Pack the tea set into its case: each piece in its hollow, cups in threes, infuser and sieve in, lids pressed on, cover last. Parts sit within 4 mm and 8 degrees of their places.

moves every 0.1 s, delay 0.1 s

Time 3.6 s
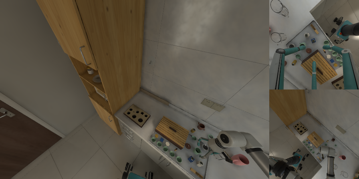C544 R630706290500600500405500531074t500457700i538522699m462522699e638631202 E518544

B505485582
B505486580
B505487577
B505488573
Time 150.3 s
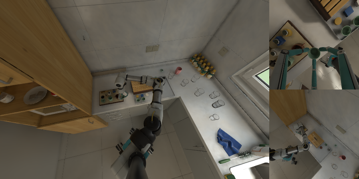C559 R460739367500600499548499412042t500473699i523513699m476514699e545669365 E454559

R427495493501505501500
R427496493501505501500
R427496493501505501500
R427496493501505500500
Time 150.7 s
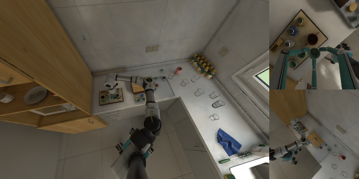C559 R437738365500600499543499410042t500473699i523513699m476514699e523672366 E454559

R427496493501505500500i485493496m515491495
R430500492501505501500
R436506493501505501500
R449513494
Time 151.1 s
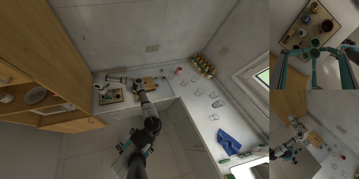C559 R415738364500600499538499408042t500473699i523513699m476514699e501672361 E454559

R467518496
R482518497
hold
R498505499500501501500
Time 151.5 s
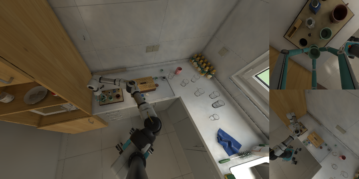C559 R404744363500600500536500407042t500473699i523513699m476514699e493673358 E454559

hold
hold
hold
R500498498
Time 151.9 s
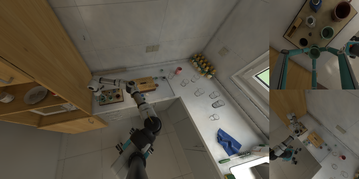C559 R404745363499600500535500406042t500473699i523513699m476514699e493674358 E454559

hold
hold
R501498497
hold
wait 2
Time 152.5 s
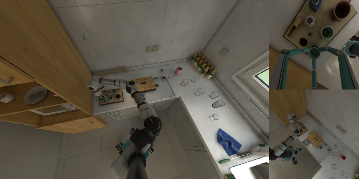C559 R404744363499600500535500406042t500473699i523513699m476514699e494674358 E454559

hold
R500501499
R501503499
R501504498
R501505498
R500509498
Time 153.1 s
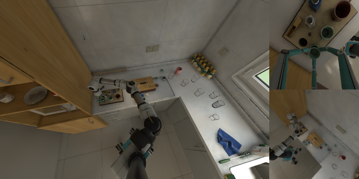C559 R404746362499600500535500406042t500473699i523513699m476514699e494674358 E454559

R500514499
R500515499
R500513499
R500508498
